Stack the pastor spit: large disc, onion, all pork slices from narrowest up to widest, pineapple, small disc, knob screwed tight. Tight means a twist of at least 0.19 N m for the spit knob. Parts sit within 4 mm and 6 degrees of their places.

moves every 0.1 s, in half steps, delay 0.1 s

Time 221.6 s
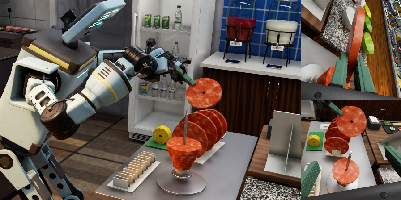C518 R520591607550543575586463464110e437614541 L557620685561534428471425440013e482613790

L461498419444508526500
L458508416446510527500
L451520410453512527500
L446530408460514524500
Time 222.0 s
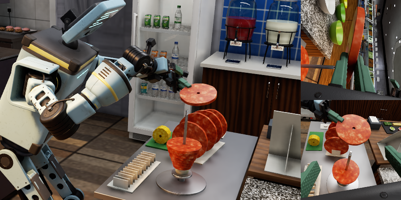C518 R520591607550543575586463464110e437614541 L549620668552512416487403478013e485629782

L451534425472510516500
L463532448486504508500
L480518474495502504500
hold
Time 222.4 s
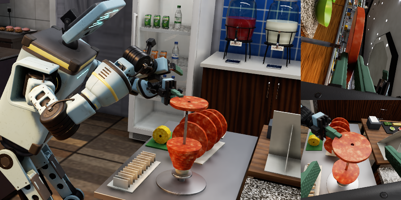C518 R520591607550543575586463464110e437614541 L540627652546501411500400499013e483648769

L500498500
L500500500497500499500
hold
hold
